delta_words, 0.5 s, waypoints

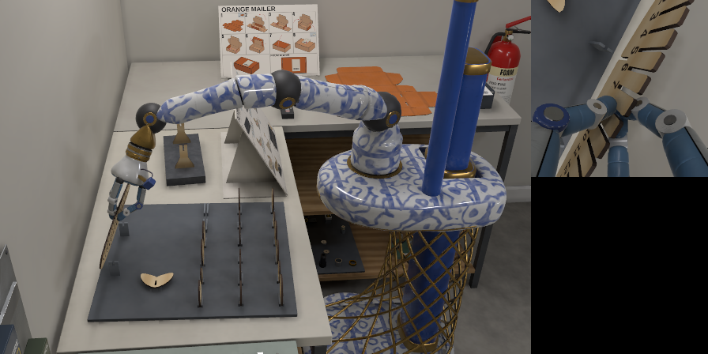R -359 878 1227, -37 85 -39, -91 -41 -3, 0, tips 0 -11 145, 4 2 146, -5 2 145. Base. Camera 1030, 0 53 85, 100 -1 0

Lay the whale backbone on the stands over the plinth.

R right 9 up 41 away 10 tipaway 0 open 45t500531477i464479460m535481463 B500500500
